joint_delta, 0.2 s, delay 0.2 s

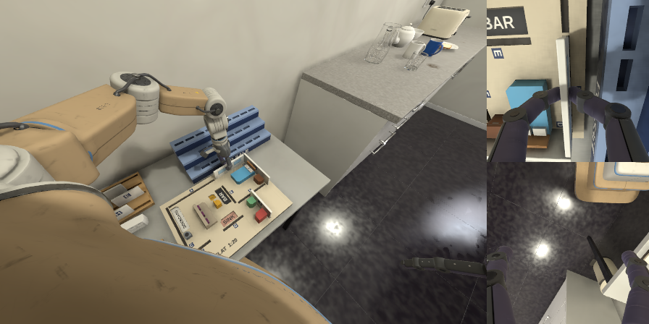R joints 127 49 -118 138 -74 17 85, 281 -302 280, 0 0 -100, 0 100 0, 126, tips 0 -74 146, 0 74 147. L joints 78 34 -105 66 -64 3 10, 441 321 65, -1 -7 -100, 40 91 -7, 2, tips 0 6 145, 0 -12 146. Torso joints 561. Base. Head 29 52. Camera 84 36 663, 54 30 -79, 48 -88 0

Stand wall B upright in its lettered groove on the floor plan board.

Rt500500500i500500500 L499500500500501499500523t500519500i500485500 B500500500 E499500
